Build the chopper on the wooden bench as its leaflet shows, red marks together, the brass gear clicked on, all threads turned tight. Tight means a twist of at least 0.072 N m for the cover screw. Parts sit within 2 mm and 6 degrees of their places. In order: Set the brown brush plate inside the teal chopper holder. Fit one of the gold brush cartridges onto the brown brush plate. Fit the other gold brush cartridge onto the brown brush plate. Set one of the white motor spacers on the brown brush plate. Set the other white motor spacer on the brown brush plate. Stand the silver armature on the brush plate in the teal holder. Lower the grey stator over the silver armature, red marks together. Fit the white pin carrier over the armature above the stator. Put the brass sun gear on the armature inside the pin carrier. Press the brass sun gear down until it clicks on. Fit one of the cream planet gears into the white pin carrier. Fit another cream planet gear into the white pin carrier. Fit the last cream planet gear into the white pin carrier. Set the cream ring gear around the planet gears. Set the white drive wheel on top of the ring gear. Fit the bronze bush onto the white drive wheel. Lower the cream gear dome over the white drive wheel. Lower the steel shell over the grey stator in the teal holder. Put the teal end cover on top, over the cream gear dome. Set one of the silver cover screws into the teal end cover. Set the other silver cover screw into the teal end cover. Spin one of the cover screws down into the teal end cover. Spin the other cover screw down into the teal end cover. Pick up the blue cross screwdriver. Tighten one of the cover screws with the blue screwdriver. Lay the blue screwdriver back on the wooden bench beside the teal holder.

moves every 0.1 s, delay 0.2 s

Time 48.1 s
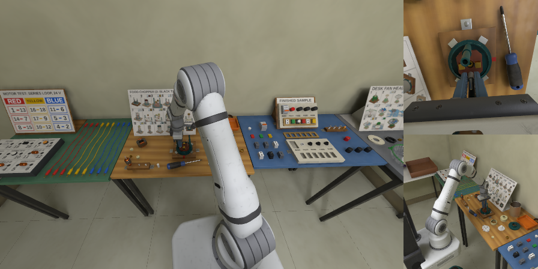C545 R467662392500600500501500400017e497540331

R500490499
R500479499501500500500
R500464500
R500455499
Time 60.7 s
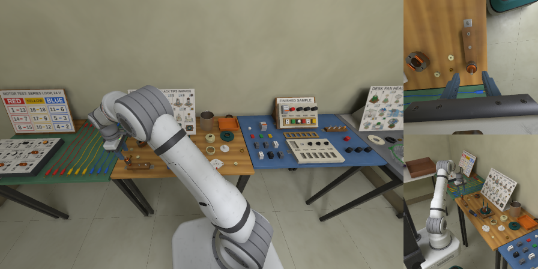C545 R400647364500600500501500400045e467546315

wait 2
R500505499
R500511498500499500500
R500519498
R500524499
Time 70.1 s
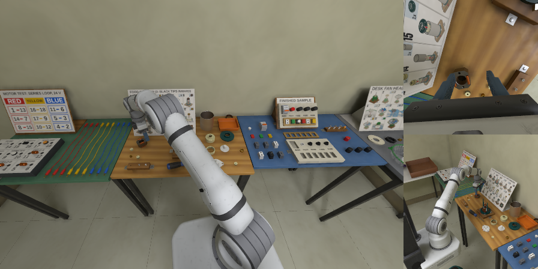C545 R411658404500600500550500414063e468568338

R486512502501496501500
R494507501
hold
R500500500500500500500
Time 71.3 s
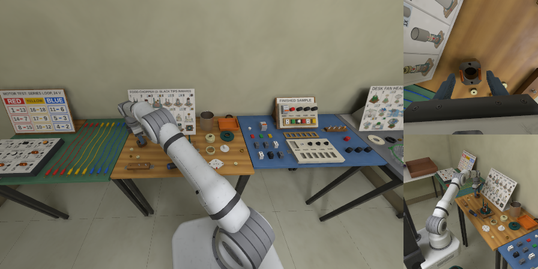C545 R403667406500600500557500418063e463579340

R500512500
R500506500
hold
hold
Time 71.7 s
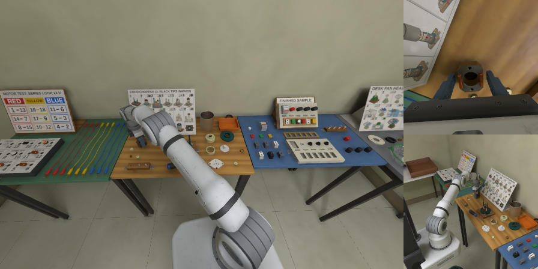C545 R403672406500600500557500418063e462581341

R500500500500500500460
R500500500500500500460
R500499499500500500460
R500499499500500500460
R500499500500500500460
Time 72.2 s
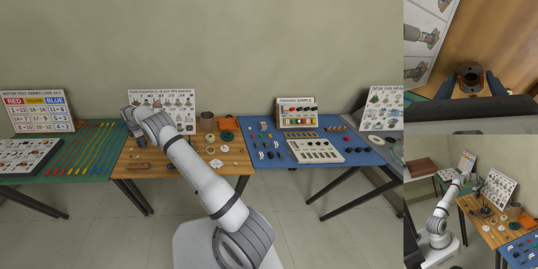C545 R403673406500600500557500418053e462581341

R500500500500500500490
R500500500500500500490
R500500500500500500490
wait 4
R502492500
R506483499500502500500
R517472497500504500500
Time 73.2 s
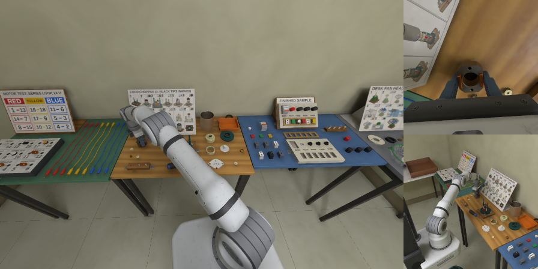C545 R403672406500600500557500418047e463581341

R527466495500507500500
R535466493500509500500
R539469492500510500500
R542470492500510500500
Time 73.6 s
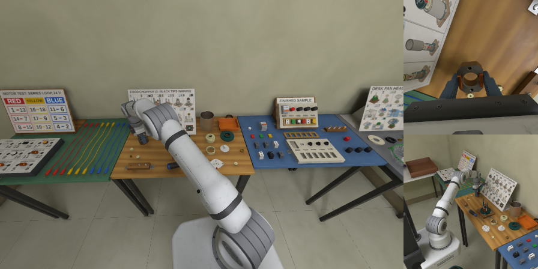C545 R411661404499600500551500414047e470566338

R542470493500510499500
R541470493500510499500
R541470492500510500500
R542470492500510500500
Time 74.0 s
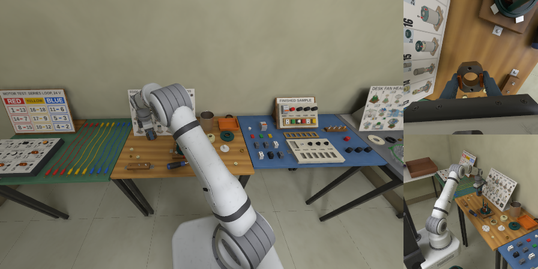C545 R429649401500600500538500407047e481549332

R542471492499510500500
R543476493499511499500
R545482493500512499500
R547488492500512500500
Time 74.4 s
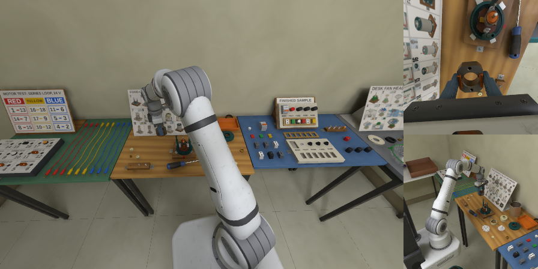C545 R446638397499600500524500403047e493537325

R547494491500511500500
R541503492500510499500
R531512494500508499500
R517522497
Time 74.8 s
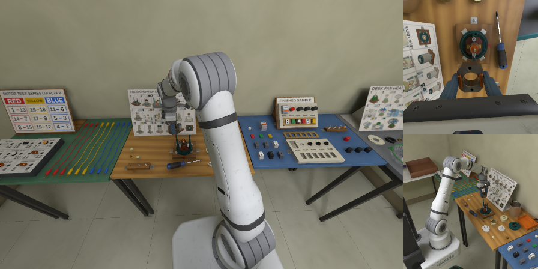C545 R466634394499600500507500400047e503530320

R507527499
R501524500500500500500
R500516500
R500506500
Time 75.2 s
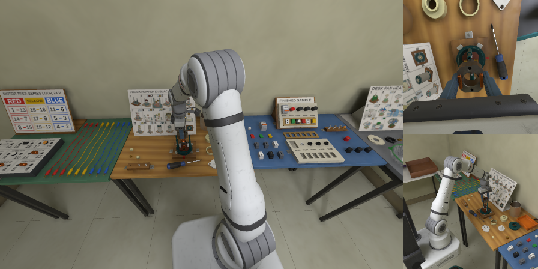C545 R472644393500600500502500400047e503532323

R500501499
hold
hold
hold
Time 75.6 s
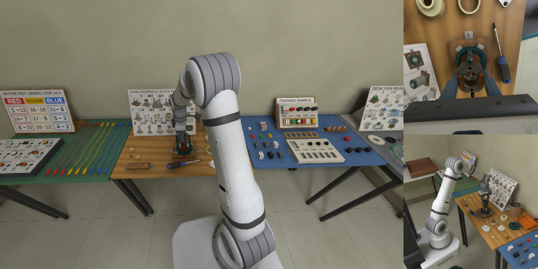C545 R472647393500600500502500400047e503532324

R500500500
R500501500
R500503500
R500504499
R500504499
R500502500
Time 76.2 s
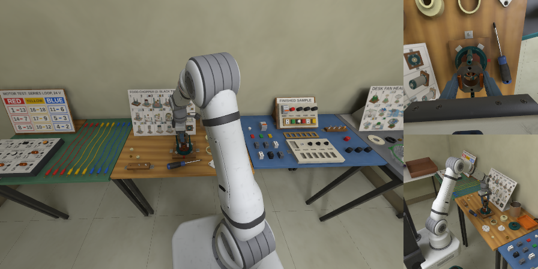C545 R472648393500600500502500400047e502533325

R501501500
R501501500
R500503499
R500504499
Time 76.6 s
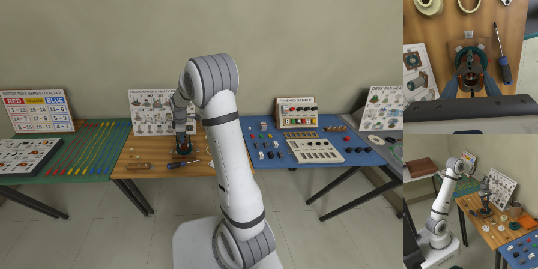C545 R472649393500600500502500400047e502533325

R500505500
R500504500
R500504500
R500505500
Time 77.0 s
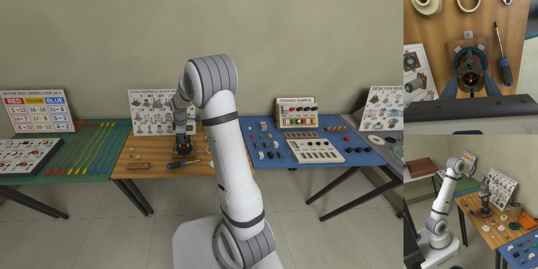C545 R472652393500600500502500400047e502534326

R500505500
R500505499
R500504499
R500504500
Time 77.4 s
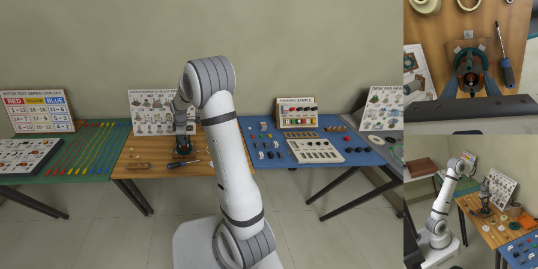C545 R472654393500600500502500400047e501535327

R500504500
R501505500
R501504500
R500502500
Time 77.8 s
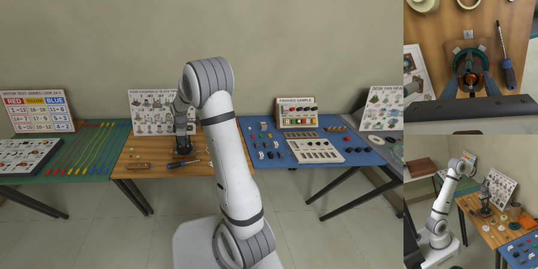C545 R472656392500600500502500400047e501536328

R500500500500501500500
hold
hold
R500500500500500500510
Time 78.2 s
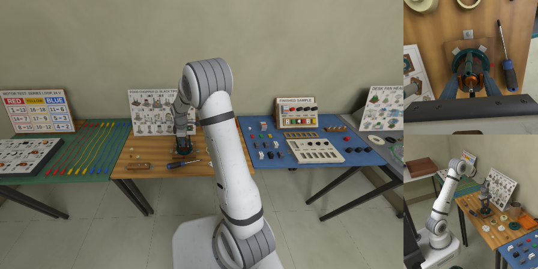C545 R472658393500600500501500400047e501537329

R500500500500500500505
hold
hold
R500495499
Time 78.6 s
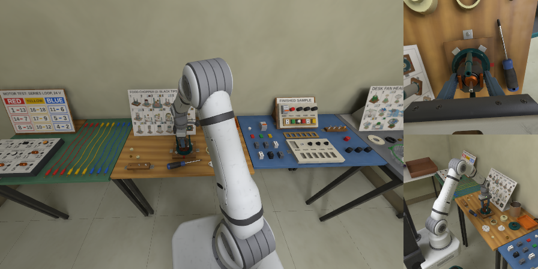C545 R472658393500600500501500400052e500537329

R500487499
R500475500
R500463500
R504460498
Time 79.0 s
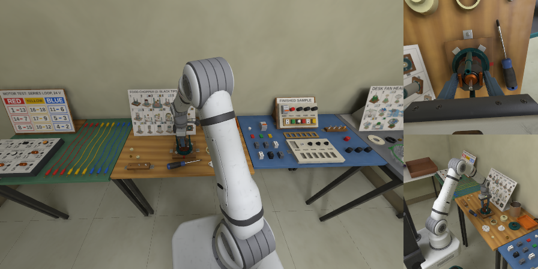C545 R472654392500600500501500400052e502535327

R512466493
R524478488
R537490481
R545501476499499500526
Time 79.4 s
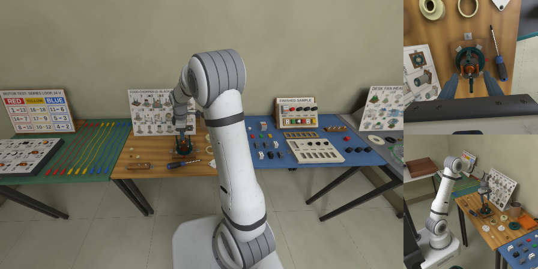C545 R475639391500600500501500400052e507528318

R547510475
R546519476
R542527478
R539533479
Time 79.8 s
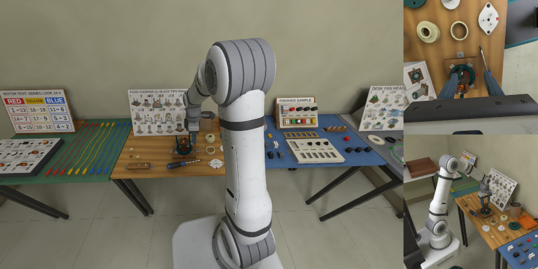C545 R494641381499600500502500400062e515523311

R537536480
R535535482
R530530484
R523525488
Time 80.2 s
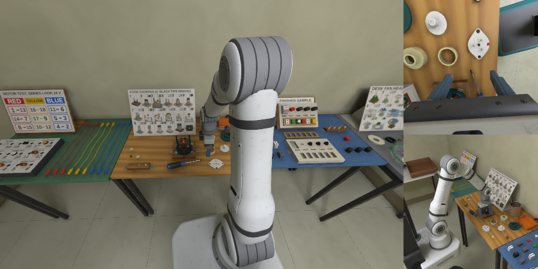C545 R510655372499600499502499400078e520524315

R514519493
R507512496
hold
hold
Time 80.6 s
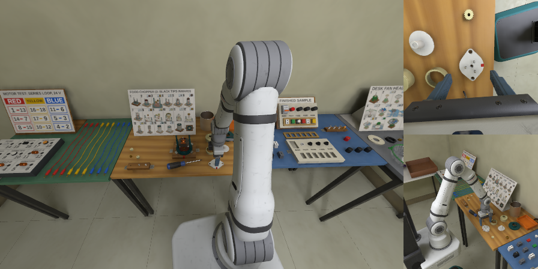C545 R518665368499600499502499400078e523527320

hold
R500500500
R500503500
R501509500501500500500
R501515500
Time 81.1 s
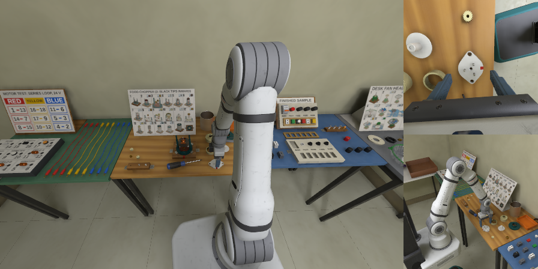C545 R519666367500600500502500400078e523527320

R501521500
R500521500
R500516500
R500509499
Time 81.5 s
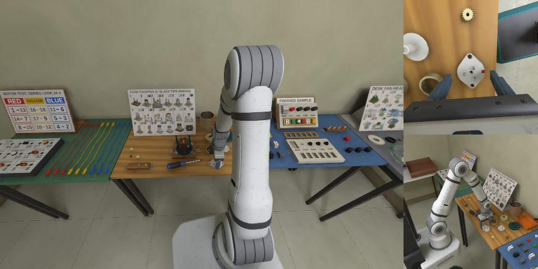C545 R519673367500600500502500400078e522531327

R500504499
R500501500
hold
R500499500500500500460
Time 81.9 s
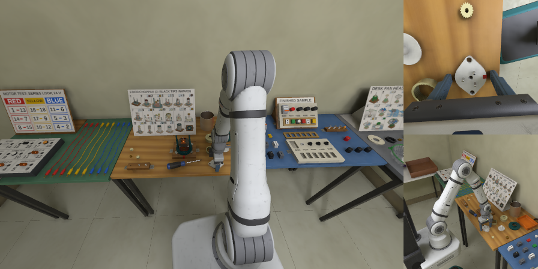C545 R519676367500600500502500400078e522532329

R500500500500500500460
R500500500500500500460
R500500500500500500460
R500500500500500500490
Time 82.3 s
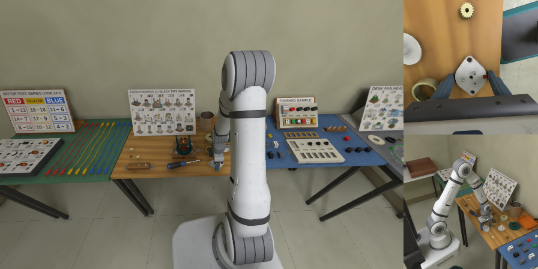C545 R519676367500600500502500400063e522532329

R500500500500500500490
R500500500500500500490
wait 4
R499491500
R496480502
R487468506
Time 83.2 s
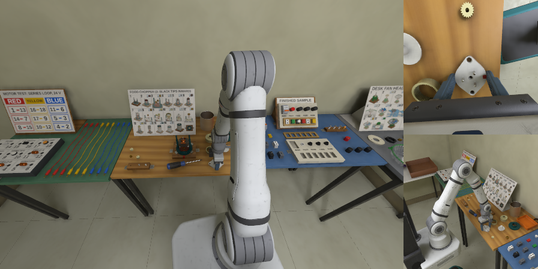C545 R519675367500600500502500400062e522532328

R479461511
R473458514
R470457516
R469457516
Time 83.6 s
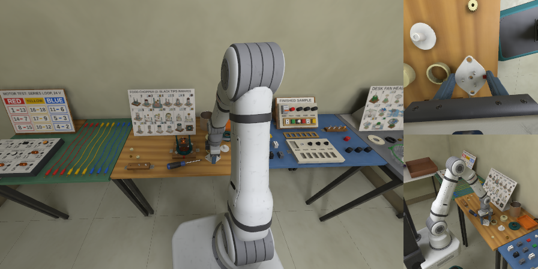C545 R511660372500600501502501400062e519526317

R468458517
R465465518
R461473520
R456484523
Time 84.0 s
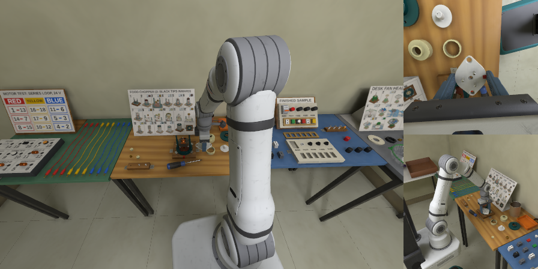C545 R497643379500600500502500400062e516523311

R454494524
R457500522
R464502519
R476505513
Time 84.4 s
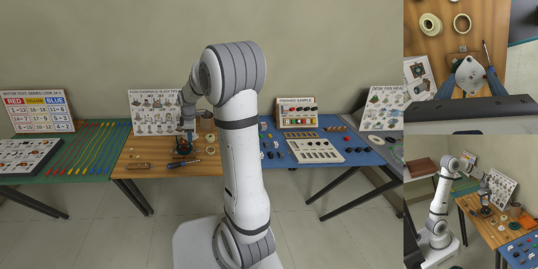C545 R479639389500600500502500400062e508527317

R487507507
R494505503
hold
hold
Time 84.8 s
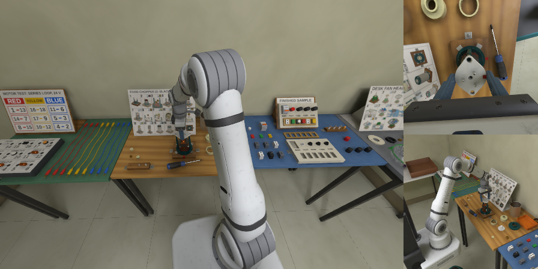C545 R472641393500600500502500400062e504531321

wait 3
R501500500
R501501500
R501503500
R500504499
R500503499
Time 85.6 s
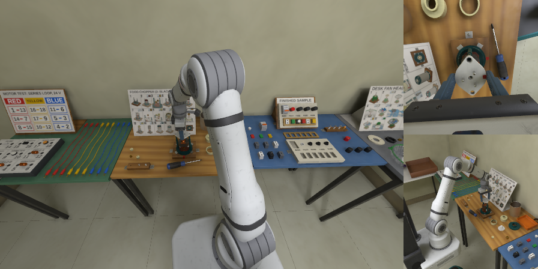C545 R472642393500600500502500400062e504531322

R500502500
R500503500
R500505500
R500506500
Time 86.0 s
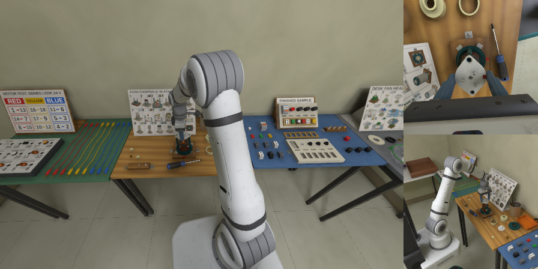C545 R472643393500600500502500400062e504531322

R500506500
R500505500
R500505500
R500506500
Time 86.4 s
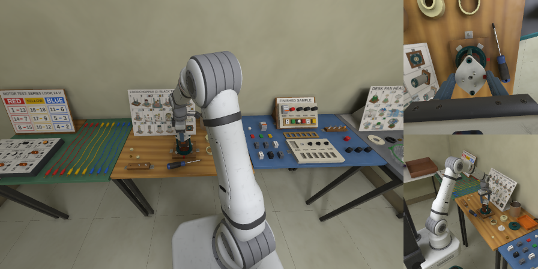C545 R472646393500600500502500400062e503532323

R500506500
R500506500
R500505499
R500505499
